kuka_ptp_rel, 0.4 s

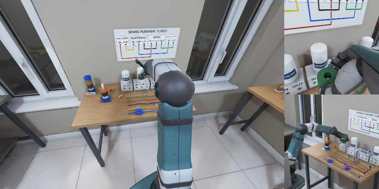R joints 22 19 92 17 54, 693 -218 223, 56 30 -77, 47 -88 0, 43, tips 15 16 124, 21 74 125, 3 74 125. Torso joints 492. Base. Camera 16 133 636, 70 -36 -62, -46 -89 0

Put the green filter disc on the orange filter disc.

PTP_REL {A1 -7.69, A2 2.56, A3 -3.68, A4 1.12, A5 -0.17}
GRIP(28.1)
